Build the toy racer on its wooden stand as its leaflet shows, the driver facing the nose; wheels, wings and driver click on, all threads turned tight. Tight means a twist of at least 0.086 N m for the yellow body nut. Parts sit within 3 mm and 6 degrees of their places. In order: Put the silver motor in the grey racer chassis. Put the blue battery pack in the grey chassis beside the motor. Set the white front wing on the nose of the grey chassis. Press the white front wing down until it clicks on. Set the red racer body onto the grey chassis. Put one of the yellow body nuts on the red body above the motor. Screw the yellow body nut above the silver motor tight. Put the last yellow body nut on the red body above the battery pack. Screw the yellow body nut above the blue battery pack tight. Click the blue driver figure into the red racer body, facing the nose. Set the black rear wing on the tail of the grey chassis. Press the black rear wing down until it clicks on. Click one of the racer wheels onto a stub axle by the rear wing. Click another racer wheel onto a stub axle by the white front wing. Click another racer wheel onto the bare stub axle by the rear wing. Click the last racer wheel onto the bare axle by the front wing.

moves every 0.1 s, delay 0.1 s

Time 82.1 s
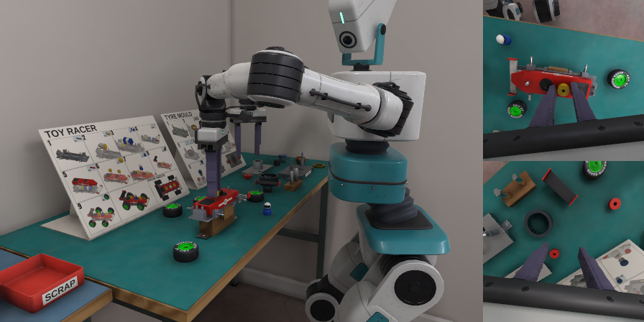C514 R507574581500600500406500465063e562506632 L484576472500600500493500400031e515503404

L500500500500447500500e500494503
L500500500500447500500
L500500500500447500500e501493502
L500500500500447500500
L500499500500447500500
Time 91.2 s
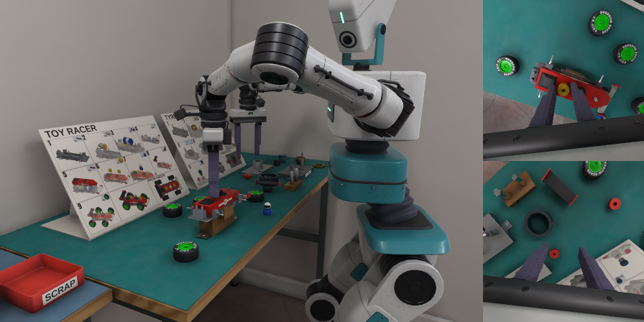C514 R507574581500600500406500465063e562506632 L484576472500600500486500599031e516492407

L500500500500447500500e502491503
L500500500500447500500
L500500500500447500500e502491504
L500500500500447500500
L500499500500448500500
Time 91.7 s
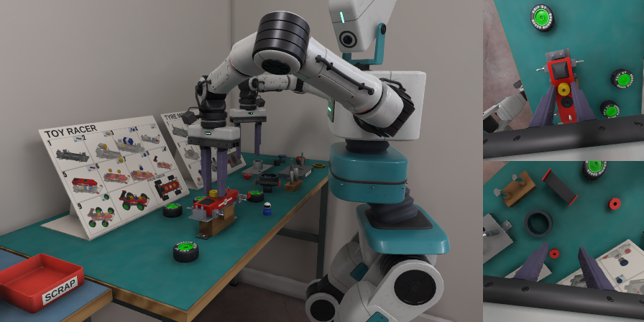C514 R507574581500600500406500465063e562506632 L484576472500600500409500541031e517488409

L500500500500465500500e502493503
L500500500500487500500
hold
hold
L500500500500500500491
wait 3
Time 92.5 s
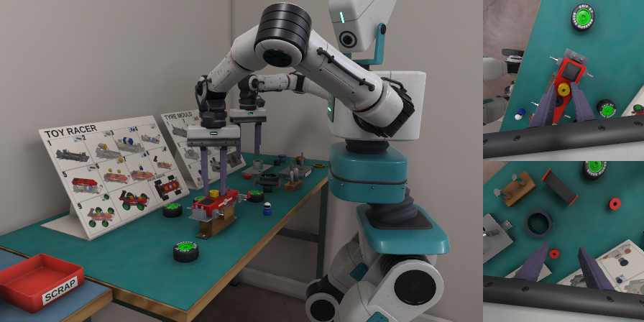C514 R507574581500600500406500465063e562506632 L484576472501600500400501490031e518485410

hold
hold
L500500500500502500500
L500500500500518500500
L500500500501539500500
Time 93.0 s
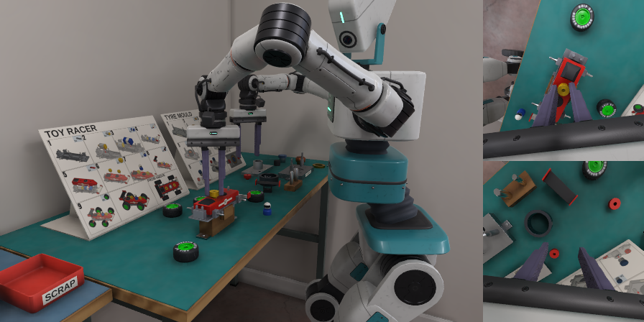C514 R507574581500600500406500465063e562506632 L484576472500600500400500491024e518485410

L500500500501550500500e499508495
L500500500500553500500
L500500500500553500500
L500501500500553500500e498507496
L501500500500553501500
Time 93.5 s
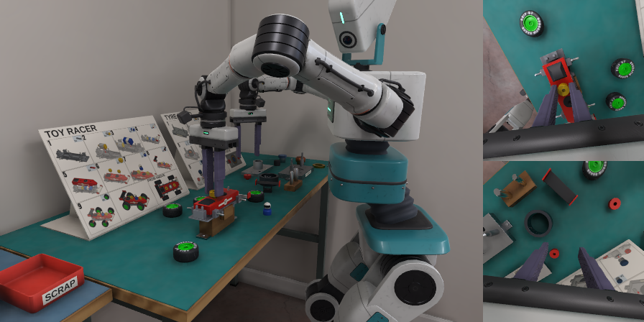C514 R507574581500600500406500465063e562506632 L484576473501600500431500572024e517490408

L501501500500553500500
L500501500500553500500e499507498
L500501500500553500500
L501501500500553500500
L501501499500553500500e499505498
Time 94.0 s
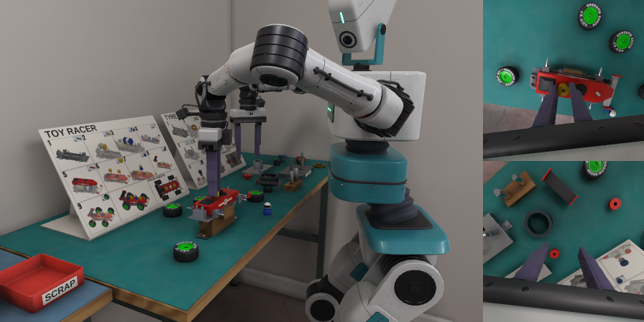C514 R507574581500600500406500465063e562506632 L484576473500600500525500597024e516494406

L501501499500553500500
L500501499499553500500
L500501499499553500500e498505500
L500501499500553500500
L500501499500553500500
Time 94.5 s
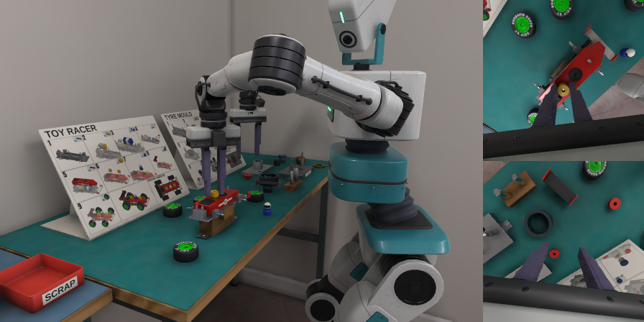C514 R507574581500600500406500465063e562505632 L484576473500600500595500530024e515497405

L500501499500553500500e499504500
L500501500500553500500
L500501500499553500500
L500501500500553500500e499504500
L500501500500553500500
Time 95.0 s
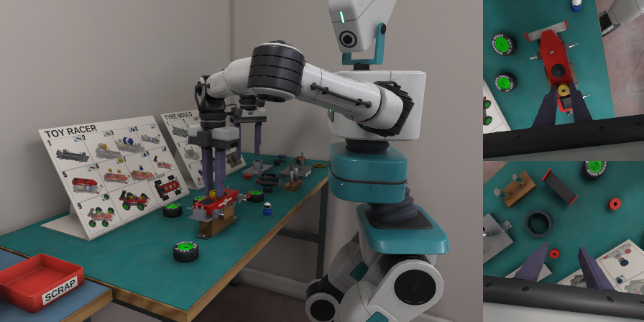C514 R507574581500600500406500465063e562505632 L484576473500600500576500435024e515500405

L500501500500553500500
L500501500500553500500e500504498
L500501500500553500500
L500501500500553500500
L500501500501553500500e500503499
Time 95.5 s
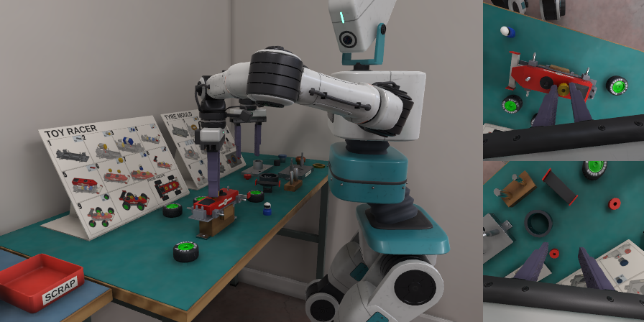C514 R507574581500600500406500465063e562506632 L484576472500600500485500401024e514503404

L500501500501552500500
L500501500500535500500
L500501500500513500500
hold
L500501500500500500500
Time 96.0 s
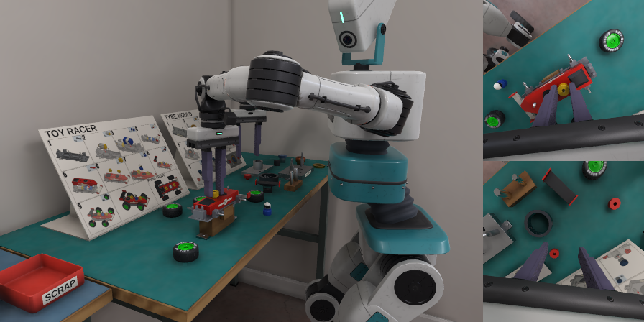C514 R507574581500600500406500465063e562506632 L484576472500600500423500436024e514504404

hold
L500501500500499500507
hold
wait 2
L500500500500498500500
L500499500500483500500
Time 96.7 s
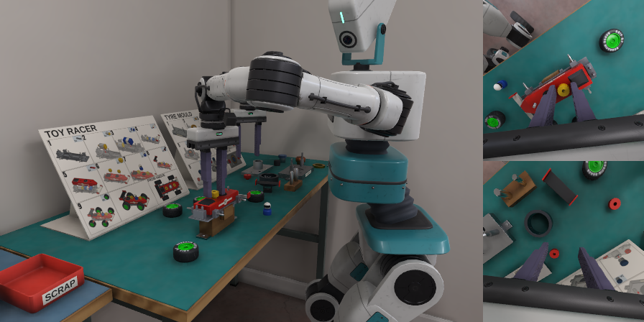C514 R507574581500600500406500465063e562506632 L484576472500600500423500436031e514505404

L500499501500463500500e501495500
L500500501500452500500
L500500500500450500500
L500500500500450500500e501495500
L500500500500450500500
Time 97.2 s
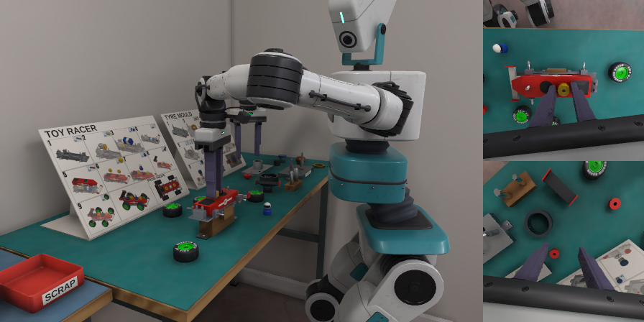C514 R507574581500600500406500465063e562506632 L484576473500600500479500402031e514503404

L500500500500450500500
L500500500500450500500e501494501
L500500500500450500500
L500500500500450500500
L500500500500450500500e501495501
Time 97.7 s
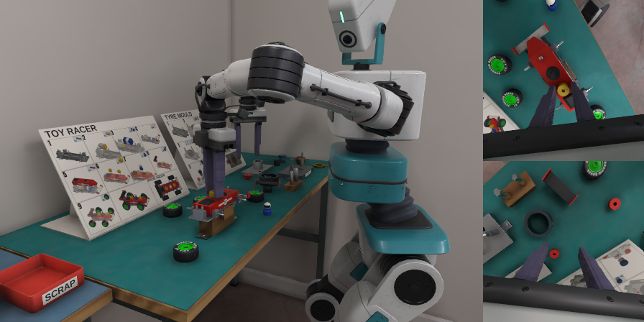C514 R507574581500600500406500465063e562505632 L484576472500600500568500427031e515500404

L500500500500450500500
L500500500500450500500e501494502
L500500500500450500500
L500500500500450500500
L500500500500452499500e501493502
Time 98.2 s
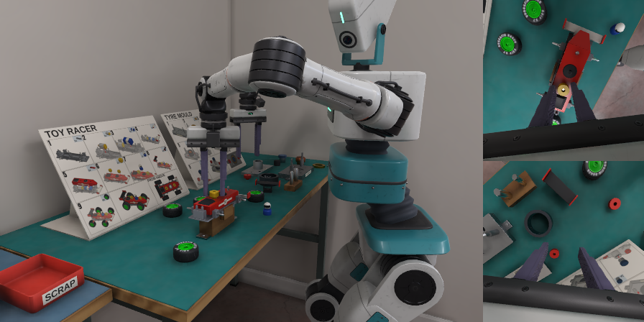C514 R507574581500600500406500465063e562506632 L484576472500600500599500514031e515498405

L500500500500468499500
L500500500500487500500
L500500500
hold
L500500500500500500488
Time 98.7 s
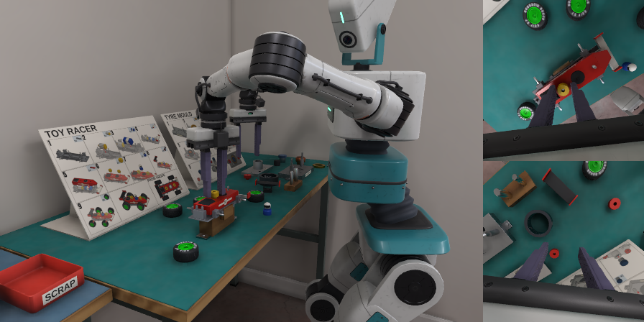C514 R507574581500600500406500465063e562506632 L484576472500600500581500558031e516496406

hold
hold
hold
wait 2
L500500500500502500500
L500500500500517500500
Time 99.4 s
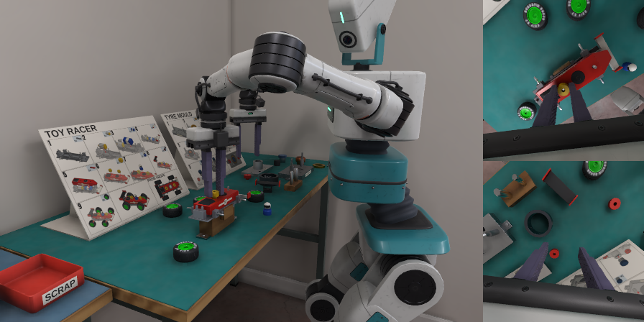C514 R507574581500600500406500465063e562506632 L484576472500600500581500559024e516496406

L500500500500537500500
L500500500500547500500e499504499
L500500500500548500500
L500500500500548500500
L500500500500549500500e500504498
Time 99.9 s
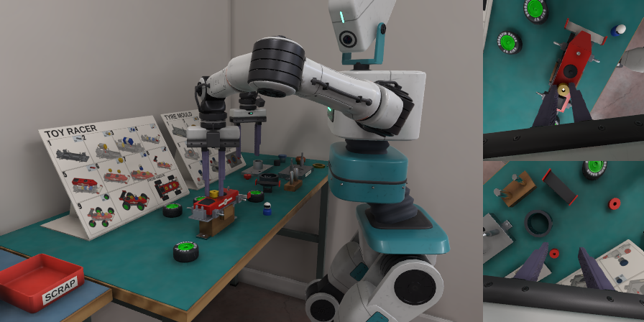C514 R507574581500600500406500465063e562505632 L484576472500600500600500497024e515498405

L500500500500549500500
L501500500500549500500
L501500500500549500500e500502499
L501500500500549500500
L501500500500549500500
